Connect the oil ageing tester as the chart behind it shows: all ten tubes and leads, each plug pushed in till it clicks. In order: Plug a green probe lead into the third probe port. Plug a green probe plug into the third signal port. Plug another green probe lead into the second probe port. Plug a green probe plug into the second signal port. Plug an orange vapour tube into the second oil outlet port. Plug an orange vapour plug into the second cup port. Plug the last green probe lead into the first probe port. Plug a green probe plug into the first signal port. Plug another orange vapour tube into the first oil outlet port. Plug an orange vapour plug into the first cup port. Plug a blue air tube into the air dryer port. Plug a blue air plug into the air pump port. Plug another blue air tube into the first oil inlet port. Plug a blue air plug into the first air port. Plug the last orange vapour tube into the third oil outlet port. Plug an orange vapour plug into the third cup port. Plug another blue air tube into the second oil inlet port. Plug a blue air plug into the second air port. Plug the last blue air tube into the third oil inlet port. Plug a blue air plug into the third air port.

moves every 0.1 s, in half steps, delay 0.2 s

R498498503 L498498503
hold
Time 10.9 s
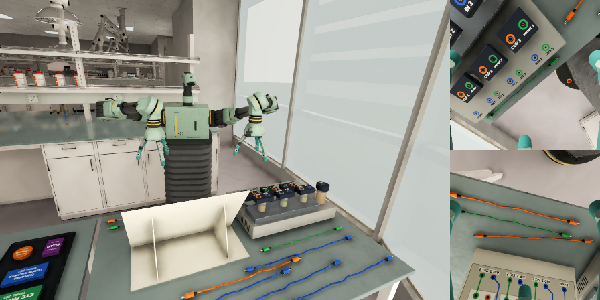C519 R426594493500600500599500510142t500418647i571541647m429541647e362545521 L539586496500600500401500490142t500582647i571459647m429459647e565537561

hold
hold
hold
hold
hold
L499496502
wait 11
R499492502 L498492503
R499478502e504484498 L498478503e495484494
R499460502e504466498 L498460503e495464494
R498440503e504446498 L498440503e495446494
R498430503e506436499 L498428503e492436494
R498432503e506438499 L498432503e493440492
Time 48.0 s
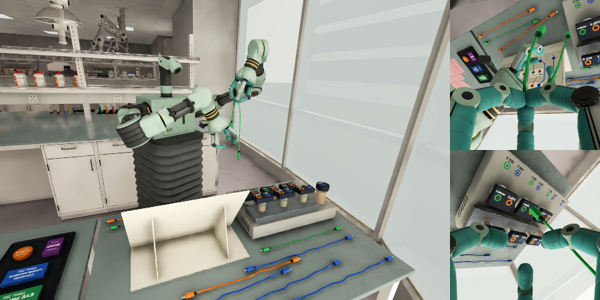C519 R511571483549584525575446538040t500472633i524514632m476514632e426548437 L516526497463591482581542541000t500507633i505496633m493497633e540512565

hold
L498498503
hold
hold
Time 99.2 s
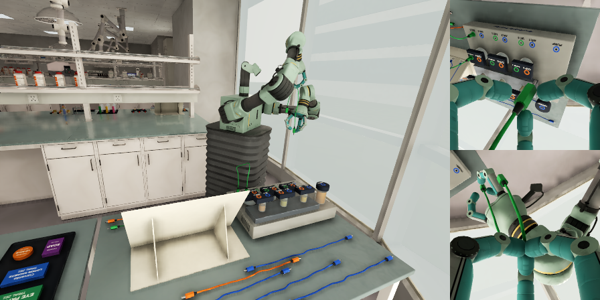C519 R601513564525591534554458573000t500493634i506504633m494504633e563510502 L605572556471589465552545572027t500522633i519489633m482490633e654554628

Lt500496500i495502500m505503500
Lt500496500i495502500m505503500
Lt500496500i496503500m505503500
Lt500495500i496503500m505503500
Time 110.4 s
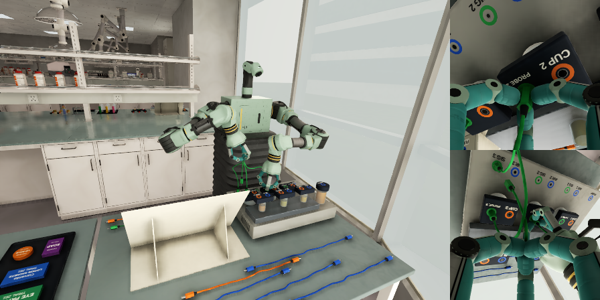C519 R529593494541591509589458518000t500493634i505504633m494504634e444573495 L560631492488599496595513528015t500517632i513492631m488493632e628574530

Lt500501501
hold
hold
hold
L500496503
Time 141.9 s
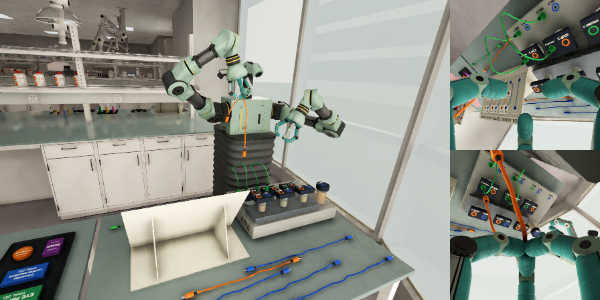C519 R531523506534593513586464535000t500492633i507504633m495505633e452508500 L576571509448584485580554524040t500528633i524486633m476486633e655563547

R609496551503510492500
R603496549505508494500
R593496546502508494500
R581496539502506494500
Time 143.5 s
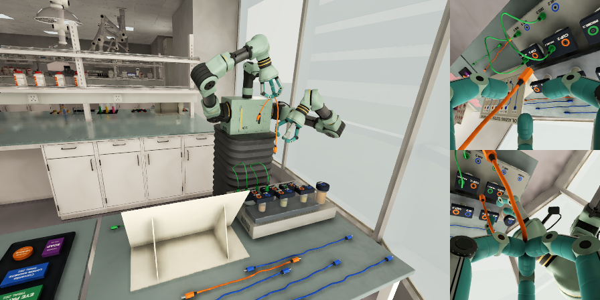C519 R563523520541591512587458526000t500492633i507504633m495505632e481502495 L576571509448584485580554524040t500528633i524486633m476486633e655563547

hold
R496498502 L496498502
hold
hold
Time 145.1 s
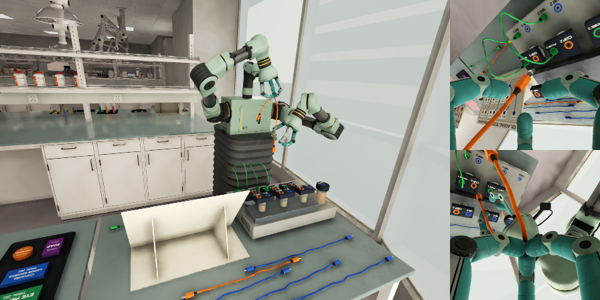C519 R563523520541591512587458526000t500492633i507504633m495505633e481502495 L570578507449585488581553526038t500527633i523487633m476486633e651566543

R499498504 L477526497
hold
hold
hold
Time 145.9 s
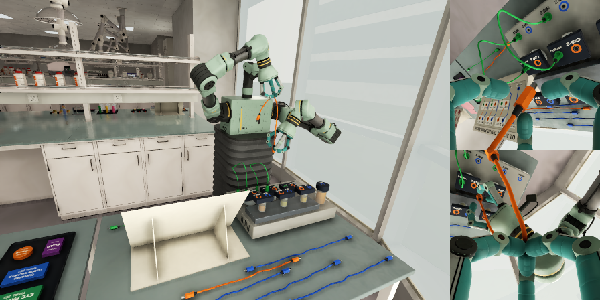C519 R563523520541591512587458526000t500492633i507504633m495505633e481502495 L566584505449585488581552526038t500527633i523487633m476486633e648570542

hold
hold
hold
hold
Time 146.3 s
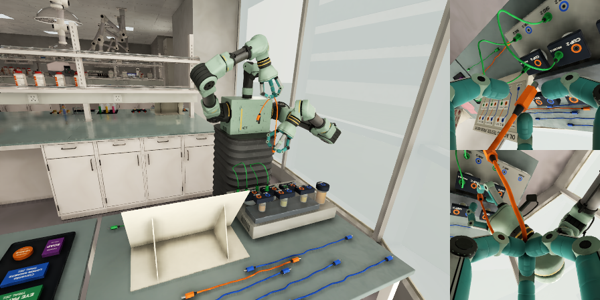C519 R563523520541591512587458526000t500492633i507504633m495505633e481502495 L566584506449585488581552526038t500527633i523487633m476486633e648570542

hold
L497498500t500496500i496502500m504502500
L494498501t500495500m504503500
Li496502500m504503500
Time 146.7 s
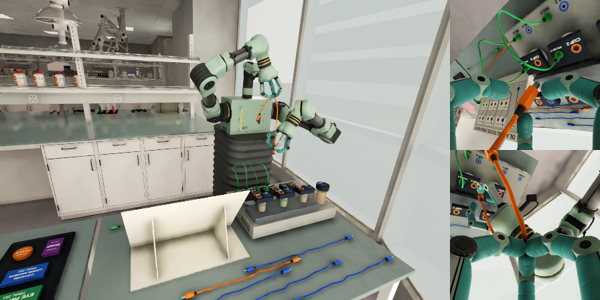C519 R563523520541591512587458526000t500492633i507504633m495505633e481502495 L566584505449585488581552526034t500525633i522488633m478487633e648570542

Lt500497500i496502500m504503500
Lt500497500i496502500m505502500
L499496502t500497500i496502500m505502500
Lt500496500i496503500m505502500
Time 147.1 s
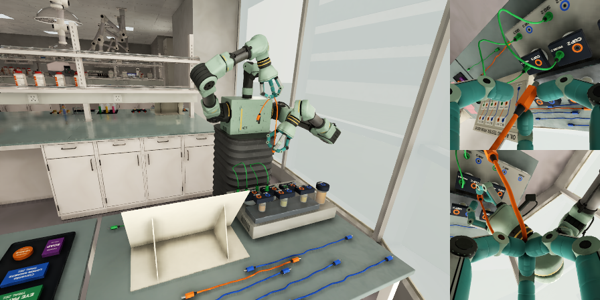C519 R563523520541591512587458526000t500492633i507504633m495505633e481502495 L565584505449585488581552526024t500521633i517490633m483490633e647570541

Lt500496500i496503500m504503500
Lt500496500i496503500m504503500
Lt500496500i495502500m504503500
Lt500495500i495502500m505503500
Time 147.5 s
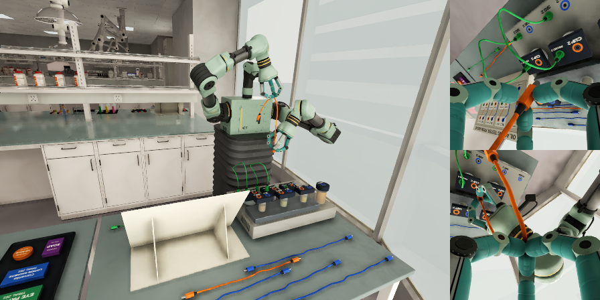C519 R563523520541591512587458526000t500492633i507504633m495505633e481502495 L565584505449585488581552526015t500517633i513493633m488493633e647570541

Lt500498499i500500499m500500499
Lt500495496i491505493m509505493
Lt500489491i483509485m517510484
Lt500485488i478512480m522512479
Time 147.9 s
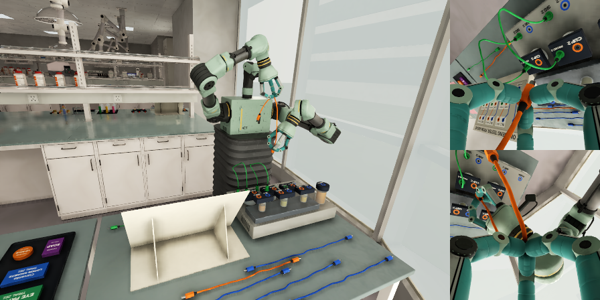C519 R563523520541591512587458526000t500492633i507504633m495505633e481502495 L565584505449585488581552526009t500514632i511495632m489494632e647570541

Li480510482m521511481
Li480510483m521511482
R496504499 L501502496500500497500
R492512491 L504506485500500493500
R483532479500502500500 L508516463502500484500
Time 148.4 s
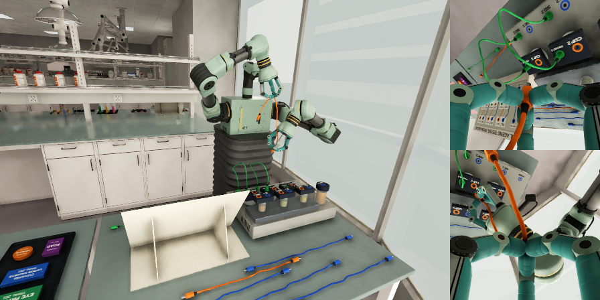C519 R563523520541591512587458526000t500492633i507504633m495505633e481502495 L565584505449585488581552526008t500513632i510495631m490495632e647570541

R472552461 L515526438505500474500
R462572448500504500500 L520536412507500465500
R454584435500504500500 L524542397509500459500
R451590432500506500500 L525546393509500459500
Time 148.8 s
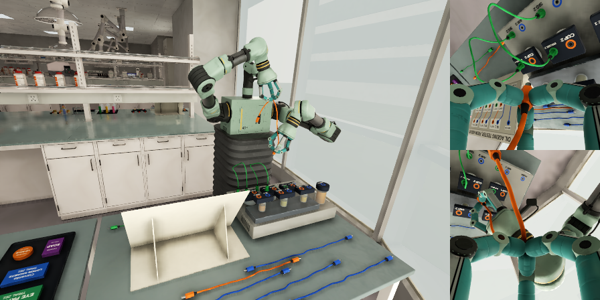C519 R560530515541591512587457525000t500492633i507504633m495505633e475508492 L568588497459591490587542527008t500513632i510495631m490495632e644564537

R451592432 L526550394508500460500
R453592433499504502500 L526556401506500466500
R454592435499504502500 L521564410501500476500
R454590435499504502500 L509566426499500484500
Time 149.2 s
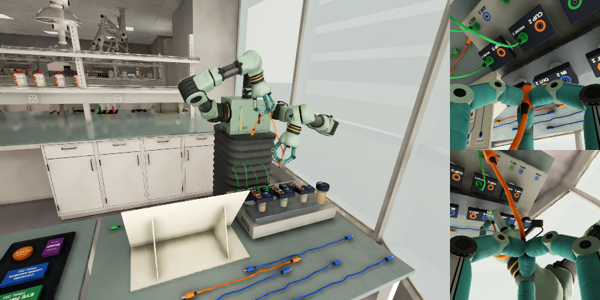C519 R553543505541590511587457523000t500492633i507504633m495505632e465520489 L571595481477597495593523528008t500513632i510495631m490495632e633555530

R454592435499504502500 L491564445
R456590433499504502500 L480552464
R456592433499504502500 L477538480
R456590433500504500500 L482522491t500485488i480509484
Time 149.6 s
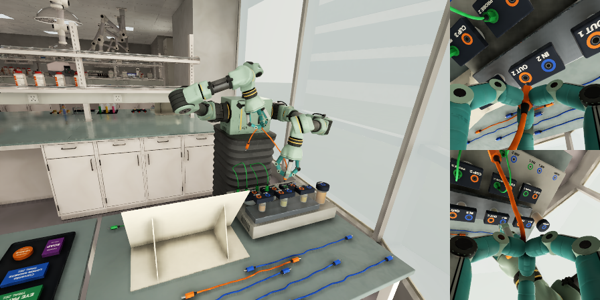C519 R546558493541591510588458521000t500492633i507504633m495505632e455531489 L573606469486599496595514528008t500513632i510495631m490495632e624557526

R456588436500504500500
R461576445500504500500
R472558458499504502500
R482536474
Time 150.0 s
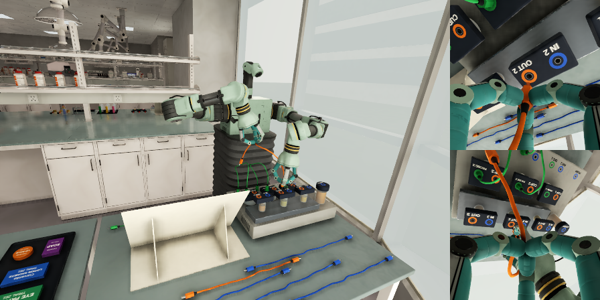C519 R538573482541591510589458519000t500492633i507504633m495505632e447540491 L570610467487599496595514528008t500513632i510495631m490495632e621559525

R491518488
hold
hold
hold
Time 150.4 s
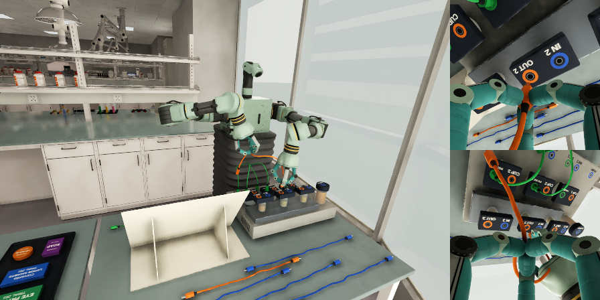C519 R535579477541591509589458518000t500492633i507504633m495505632e445542492 L570610467486599496595514528008t500513632i510495631m490495632e622559525

hold
hold
R505496504
L502496504
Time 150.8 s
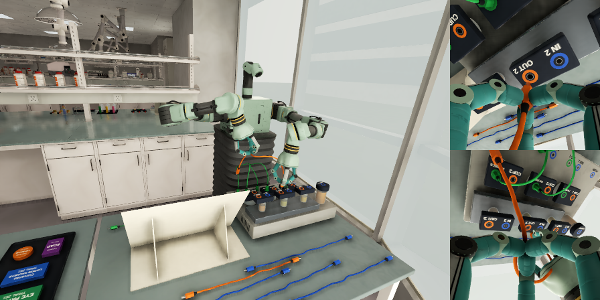C519 R535580477541591508589458518000t500492633i507504633m495505632e445542492 L570610467486599496595514528008t500513632i510495631m490495632e622559525

hold
hold
R502496504
hold
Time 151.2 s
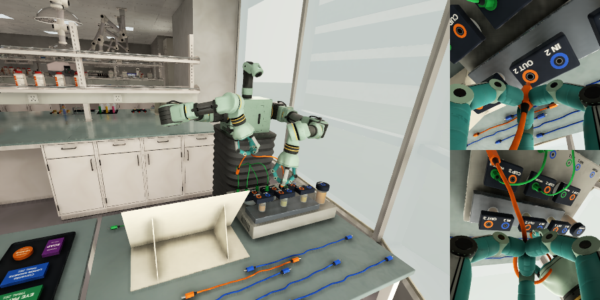C519 R535579477541591508589458518000t500492633i507504633m495505632e446542491 L570610467486599496595514528008t500513632i510495631m490495632e622559525

Lt500485487i480508485
hold
hold
hold
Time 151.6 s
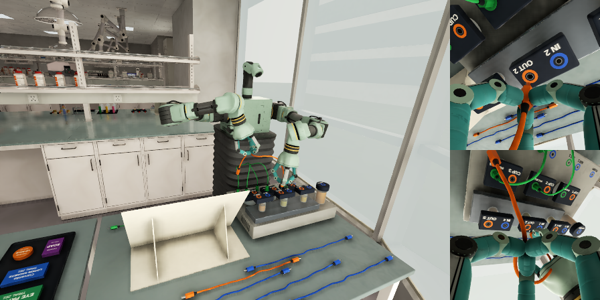C519 R535579477541591508589458518000t500492633i507504633m495505632e446542491 L570610467486599495595514528008t500513632i510495631m490495632e622559525

hold
hold
L502504504
L502510504500500497500
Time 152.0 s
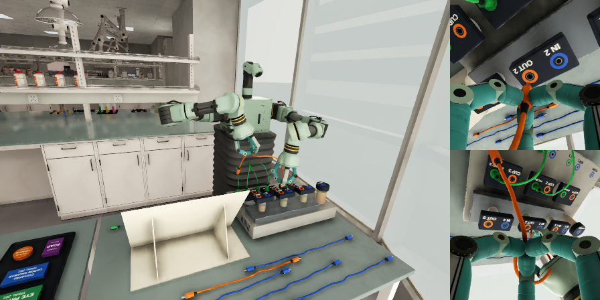C519 R535579477541591508589458518000t500492633i507504633m495505632e446542491 L570610467486599495595514528008t500513632i510495631m490495632e622559525

L502514504
L502514504
L502512504
L502512504
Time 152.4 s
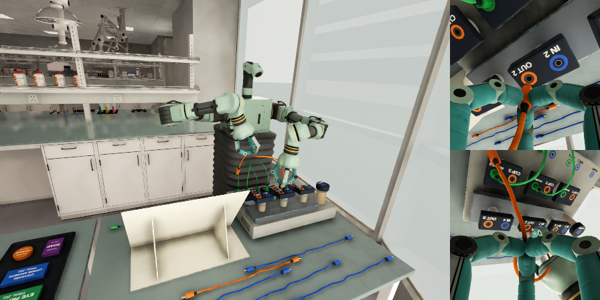C519 R535579477541591508589458518000t500492633i507504633m495505632e446542491 L570612467487599496595513528008t500513632i510495631m490495632e621560525

L502512504
L502512504
L500510503
L500510503
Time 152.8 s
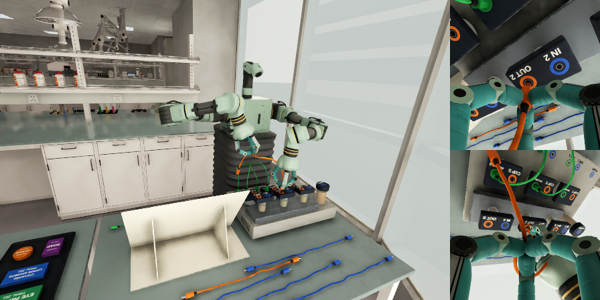C519 R535579477541591508589458518000t500492633i507504633m495505632e446542491 L570614467488599495595513528008t500513632i510495631m490495632e621561525

hold
hold
hold
L501508506
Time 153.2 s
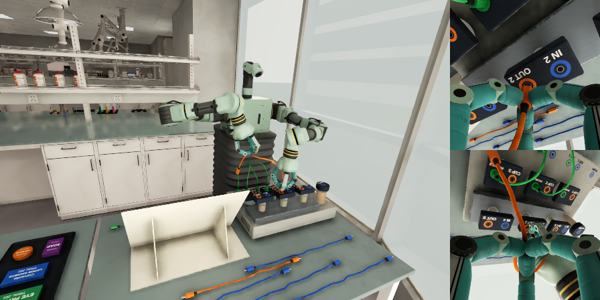C519 R535579477541591508589458518000t500492633i507504633m495505632e446542491 L570616467488599495595513528008t500513632i510495631m490494632e621562525

L501516506
L501522506
L502524504
L502522504
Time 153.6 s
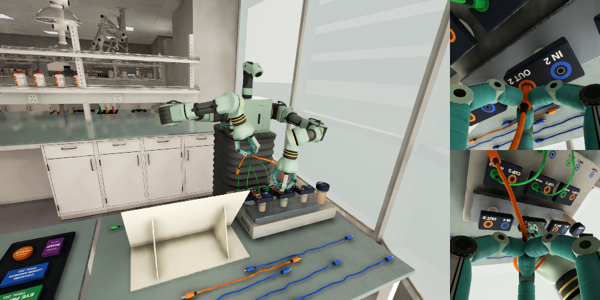C519 R535579477541591508589458518000t500492633i507504633m495505632e446542491 L570617467488599495595513528008t500512631i510495631m490494632e621563525

L502518504
L502508504
L501498506
hold
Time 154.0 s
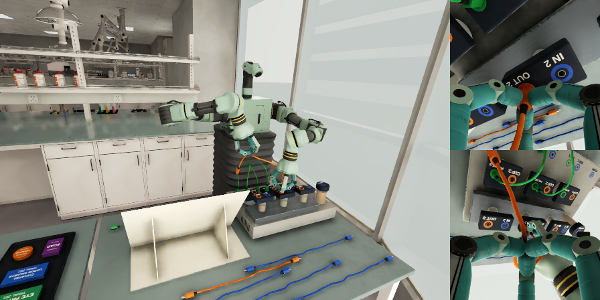C519 R535579477541591508589458518000t500492633i507504633m495505632e446542491 L570618467488599495595513528008t500512631i510494631m490494632e621564525

hold
L501498506
hold
hold
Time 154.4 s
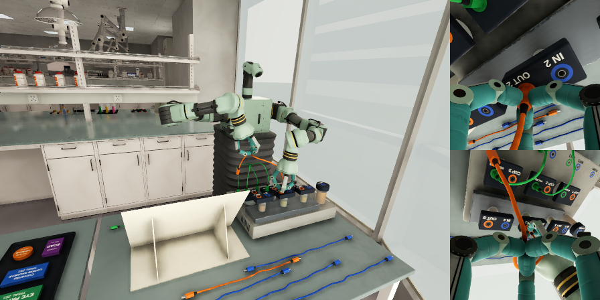C519 R535579477541591508589458518000t500492633i507504633m495505632e446542491 L570618467488599495595513528008t500512631i510494632m490494632e621563525

hold
hold
Li479508484m521511481
hold
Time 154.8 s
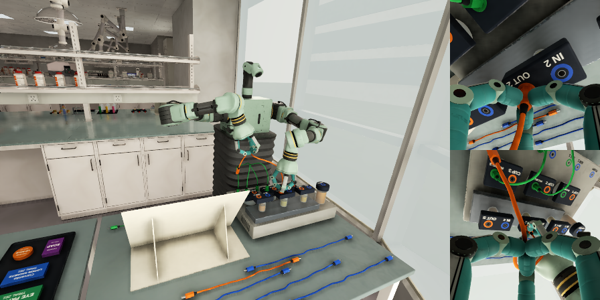C519 R535579477541591508589458518000t500492633i507504633m495505632e446542491 L570618467488599495595513528008t500512631i510494632m490494632e621563525

hold
hold
Lt500490492i485506490m516508488
Lt500497498i495502498m505503497
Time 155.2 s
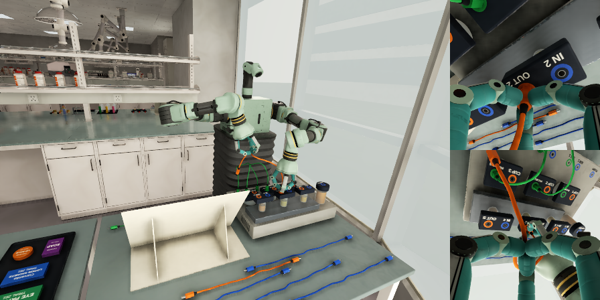C519 R535579477541591508589458518000t500492633i507504633m495505632e446542491 L570618467488599495595513528008t500512631i510494632m490494632e621563525

Lt500501500i501500500m499500500
Lt500502500i502499500m498499500
L502498504t500504500i503498500m498498500
Lt500505500i504497500m497497500
Li505497500m495497500
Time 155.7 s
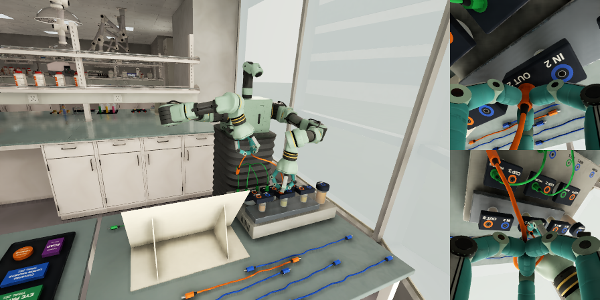C519 R535579477541591508589458518000t500492633i507504633m495505632e446542491 L570618467488599496595513528013t500515632i512493632m487493632e621563525

Lt500503501i503498501m496498500
Li502499501m498499500
hold
hold
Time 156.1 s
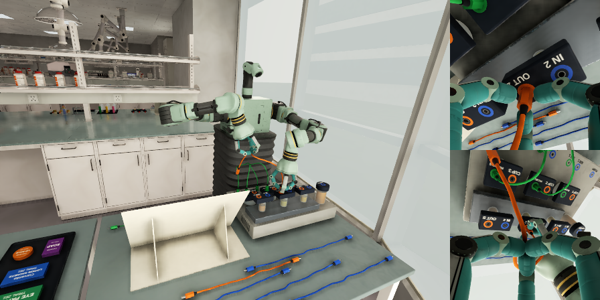C519 R535579477541591508589458518000t500492633i507504633m495505632e446542491 L570618467488599496595513528023t500520633i516491633m483490632e621563525

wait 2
L500490503
L502482504
L508468506
L518454509
L537446514
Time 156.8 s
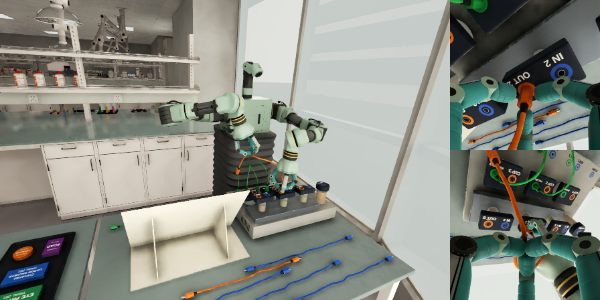C519 R535579477541591508589458518000t500492633i507504633m495505632e446542491 L570617467488599496595513528023t500520633i516491633m483490632e621562525

L551438519
L554424519
L545406517500500503500
R506496505 L529384512500500507500
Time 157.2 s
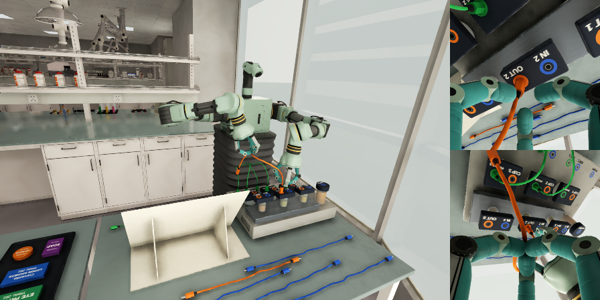C519 R535579477541591508589458518000t500492633i507504633m495505632e446542491 L576608469488599495595513528023t500520633i516491633m483490632e628556527

R512492507 L514370511497500513500e517440511
R524488511 L505370519495500519500
R537484514 L505384536493500522500
R555478517 L509416570493500525500
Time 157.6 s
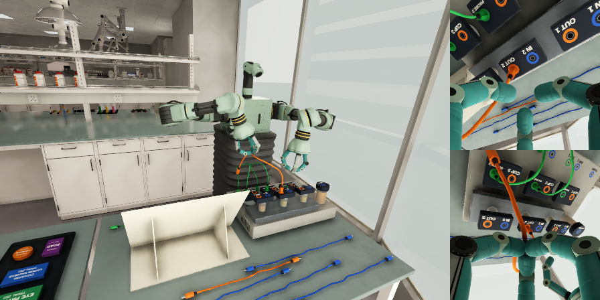C519 R537579478541591508589458518000t500492633i507504633m495505632e447542491 L580588470482598494594519528023t500520633i516491633m483490632e632546529

R568474520 L509448603492500530500
R580470524 L510476629493500532500
R586468529 L510490641492500534500
R589466528500500497500 L507496645492500534500
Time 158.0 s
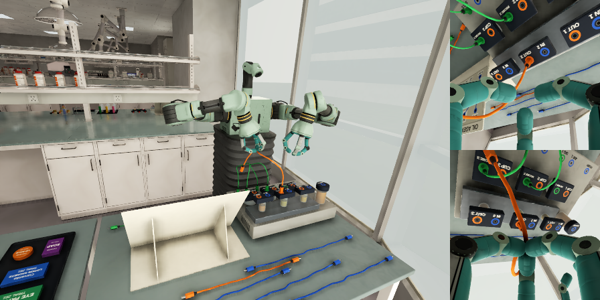C519 R546575480541591508589458518000t500492633i507504633m495505632e455540487 L580577483468594490590534527023t500520633i516491633m483490632e644549537

R589464528e583470481 L506498636493500532500
R589464528e586472483 L505498612495500526500
R588464527 L503498581497500518500
R583468526 L500500546
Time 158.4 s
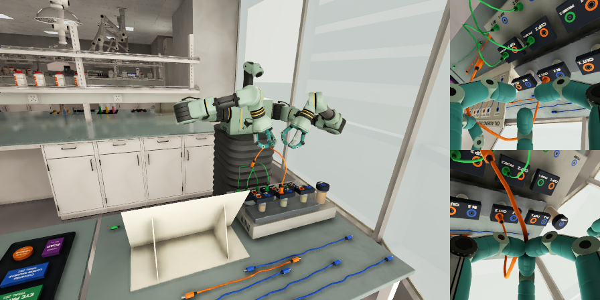C519 R559571484542591508589458518000t500492633i507504633m495505632e468535484 L581576502453587485583549525023t500520633i517491633m483490632e657562549

R576470523 L499500522
R565474520
R552478517 L498498503
R537482514
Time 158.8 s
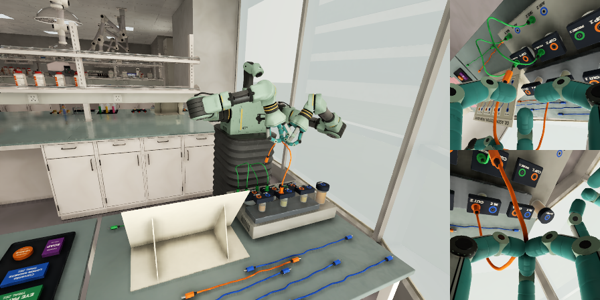C519 R572566488542591508589458518000t500492633i507504633m495505632e481531482 L582577510449584484581554525023t500520633i517491633m483490632e660565552

R523488510
R511492506
hold
hold
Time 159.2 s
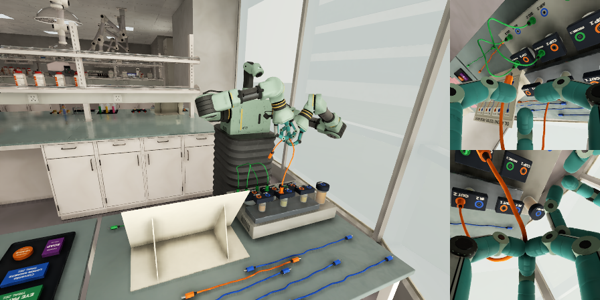C519 R579564489542591508589458518000t500492633i507504633m495505632e487529483 L582577510448584484581554525023t500520633i517491633m483490632e660565552

hold
hold
hold
R496500502 L496498502
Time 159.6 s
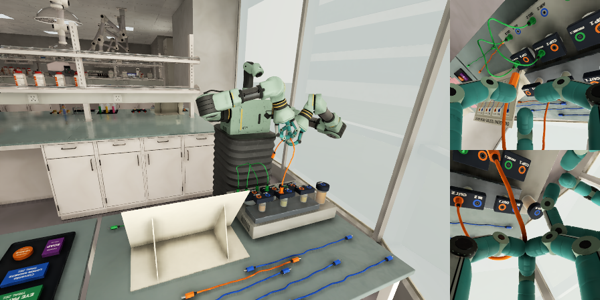C519 R579563489542590508589457518000t500492633i507504633m495505632e487529483 L582577510448584484581554525023t500520633i517491633m483490632e660565552

hold
hold
hold
hold
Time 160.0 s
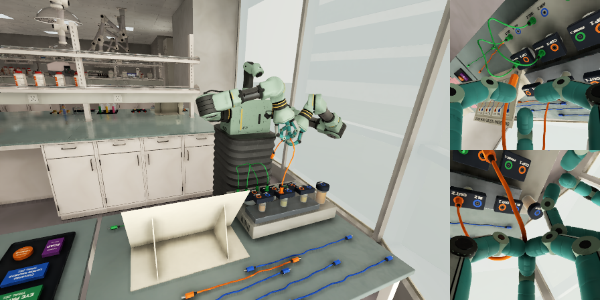C519 R579564489542590508589457518000t500492633i507504633m495505632e487530483 L581577510448584484581554525023t500520633i517491633m483490632e660565552

hold
hold
hold
hold
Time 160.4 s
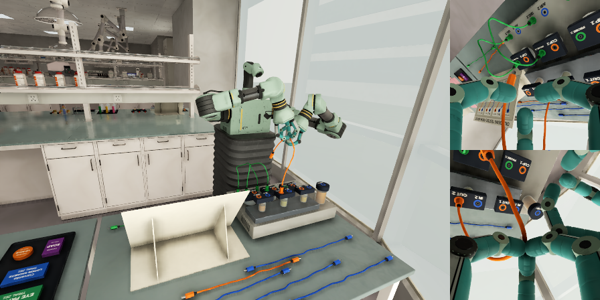C519 R579564489542590508589457518000t500492633i507504633m495505632e487530482 L581577510448584484581554525023t500520633i517491633m483490632e660565552

hold
hold
hold
hold
